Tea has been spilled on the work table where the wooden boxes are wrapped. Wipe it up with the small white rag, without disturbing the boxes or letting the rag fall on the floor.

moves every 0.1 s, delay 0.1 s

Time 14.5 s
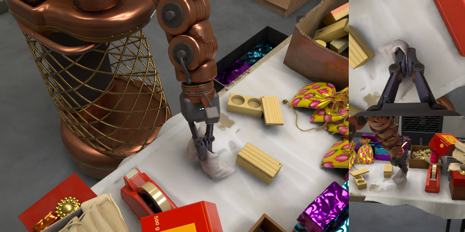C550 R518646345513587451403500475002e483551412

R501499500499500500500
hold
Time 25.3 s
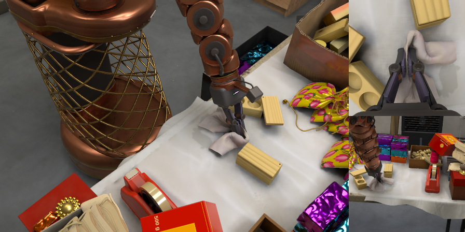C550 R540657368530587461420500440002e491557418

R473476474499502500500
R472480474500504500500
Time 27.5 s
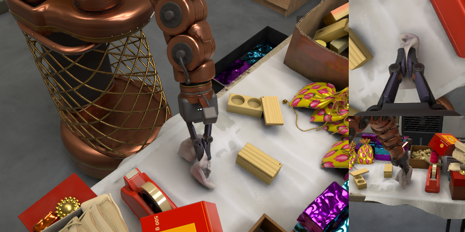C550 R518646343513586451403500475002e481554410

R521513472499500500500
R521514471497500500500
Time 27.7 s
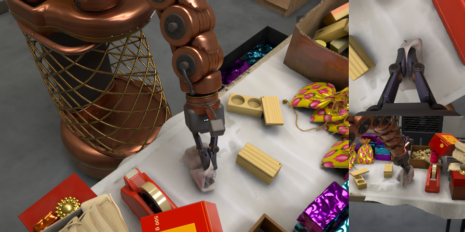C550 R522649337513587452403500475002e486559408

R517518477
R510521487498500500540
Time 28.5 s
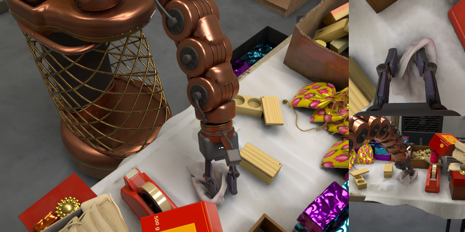C550 R527658330513585449403500475041e494570405

hold
hold
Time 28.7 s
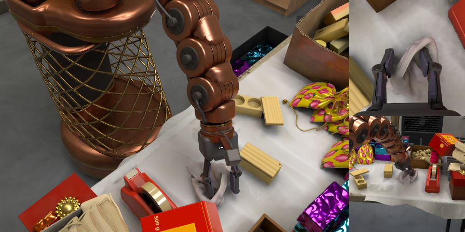C550 R527658330513585449403500475043e494570405

R499489503501500500505
R498477507500500500513
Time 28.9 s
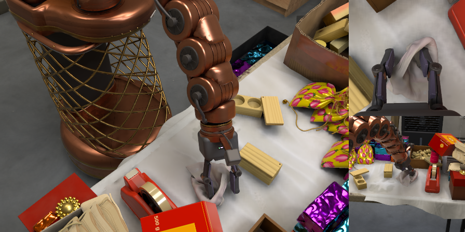C550 R527657331513585449403500475044e493569405

R497466512
R496461518500500500511
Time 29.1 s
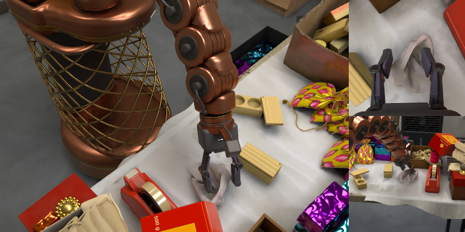C550 R526650333513585449403500475056e491562407

R495457524
R494462528501500500504
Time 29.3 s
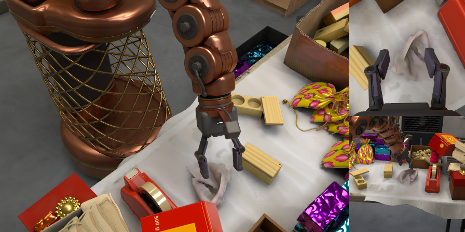C550 R525641339513585449403500475061e487554411

R494469525
R495478520
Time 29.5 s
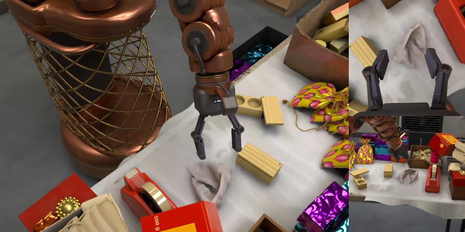C550 R524634344513585449403500475064e484547415

R498488511
R499495504
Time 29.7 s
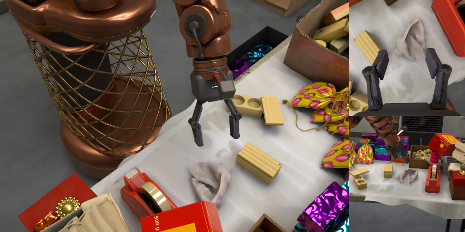C550 R523631347513585449403500475064e482544417

hold
hold
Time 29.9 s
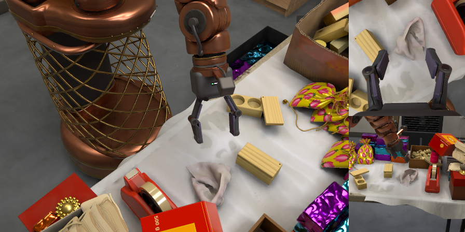C550 R523631347513585449403500475064e482544417

hold
hold
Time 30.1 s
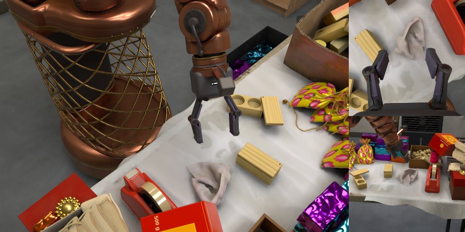C550 R523631347513585449403500475064e482544417

hold
hold
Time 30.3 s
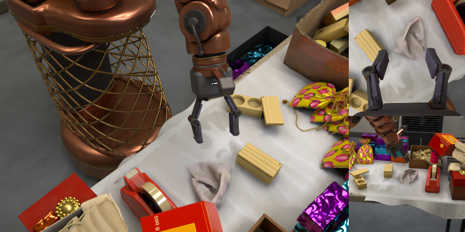C550 R523631347513585449403500475064e482544417

hold
hold
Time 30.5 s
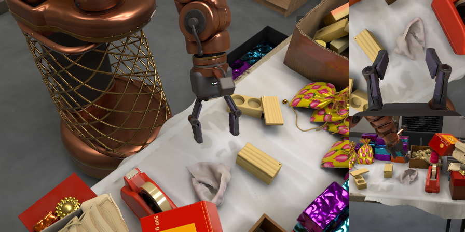C550 R523631347513585449403500475064e482544417

hold
hold
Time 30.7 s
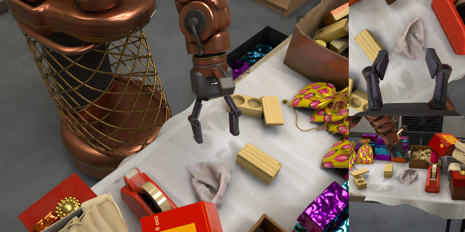C550 R523631347513585449403500475064e482544417

hold
hold
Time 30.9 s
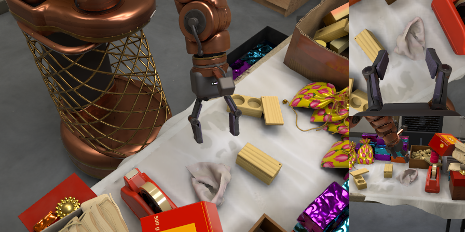C550 R523631347513585449403500475064e482544417

hold
hold
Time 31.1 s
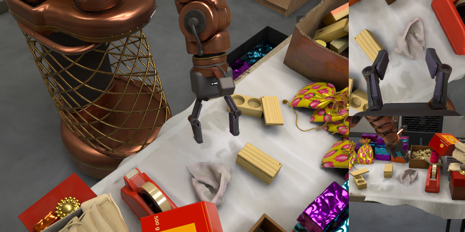C550 R523631347513585449403500475064e482544417

done
